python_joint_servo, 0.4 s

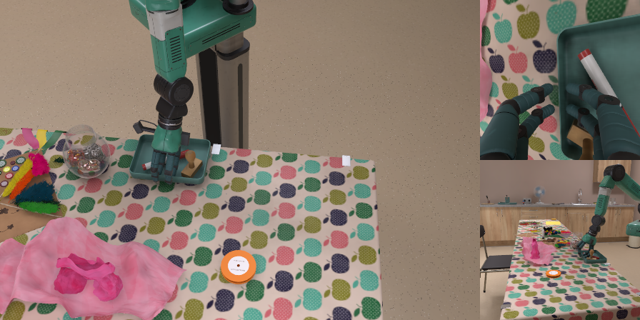R joints -57 52 118 56 -14 137, 372 392 30, 33 15 -93, -67 -66 -35, 18, tips 18 -17 147, 18 17 147, -18 17 147, -18 -17 147. Torso joints 791. Camera 723 1180 1099, -39 -51 -77, -79 61 -1
arm.servo_j([-0.997, 0.902, 2.054, 0.982, -0.238, 2.383])
arm.gripper.move(0.018)
arm.move_thumb(0.018, -0.017, 0.147)
arm.move_index(0.018, 0.017, 0.147)
arm.move_middle(-0.018, 0.017, 0.147)
arm.move_ring(-0.018, -0.017, 0.147)
torso.move(0.791)

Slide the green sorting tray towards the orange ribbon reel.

arm.servo_j([-0.997, 0.901, 2.055, 0.982, -0.238, 2.384])
arm.gripper.move(0.004)
arm.move_thumb(0.018, -0.008, 0.147)
arm.move_index(0.018, 0.010, 0.147)
arm.move_middle(-0.018, 0.010, 0.147)
arm.move_ring(-0.018, -0.009, 0.147)
